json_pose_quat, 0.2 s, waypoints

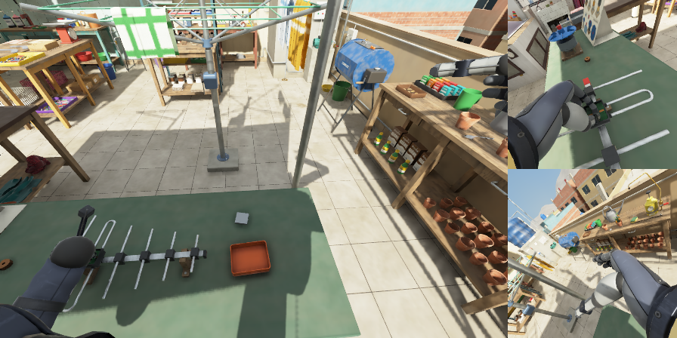R 460 -210 634, 81 49 -33, 48 -87 -11, 96, tips 15 -12 123, 21 106 124, 4 106 125, -13 107 122, -28 104 102. L 286 558 111, 32 10 -94, 29 -96 0, 1, tips 15 -36 124, 16 -59 125, 7 -45 63, -10 -43 56, -22 -42 51. Base. Camera 131 16 721, 71 14 -69, 20 -98 0
{"right": {"position": [0.460, -0.210, 0.634], "rotation": [0.186, -0.796, -0.171, -0.550], "gripper": 0.096, "thumb": [0.015, -0.012, 0.123], "index": [0.021, 0.106, 0.124], "middle": [0.004, 0.106, 0.125], "ring": [-0.013, 0.107, 0.122], "little": [-0.028, 0.104, 0.102]}, "left": {"position": [0.286, 0.558, 0.111], "rotation": [0.024, -0.975, -0.143, -0.169], "gripper": 0.001, "thumb": [0.015, -0.036, 0.124], "index": [0.016, -0.059, 0.125], "middle": [0.007, -0.045, 0.063], "ring": [-0.010, -0.043, 0.056], "little": [-0.022, -0.042, 0.051]}, "base": [0.000, 0.000, 0.000]}

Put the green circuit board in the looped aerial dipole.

{"left": {"position": [0.286, 0.558, 0.112], "gripper": 0.000, "thumb": [0.015, -0.039, 0.123], "index": [0.016, -0.056, 0.124], "little": [-0.022, -0.042, 0.052]}}
